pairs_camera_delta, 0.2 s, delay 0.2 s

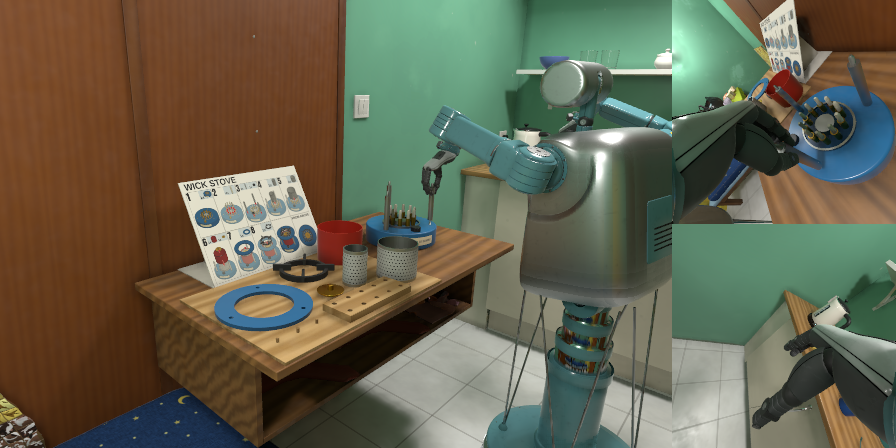R 884 -274 1853, -2 96 29, -13 -29 95, 96, tips 15 -12 123, 21 106 124, 4 106 125. L 324 -113 1628, -2 97 26, 80 -14 59, 10, tips 16 -33 124, 22 -57 125, 5 -58 126. Base. Camera 538, 2 -96 -29

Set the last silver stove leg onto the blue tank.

R: position x=+0 y=+0 z=+0 | L: position x=-1 y=+1 z=-2 grip=-10 thumb thumb_x=+1 thumb_y=-14 thumb_z=-5 index index_x=-1 index_y=+9 index_z=-3 middle middle_x=+0 middle_y=+6 middle_z=-3 | base forward=+0 left=+0 turn_left=+0.0
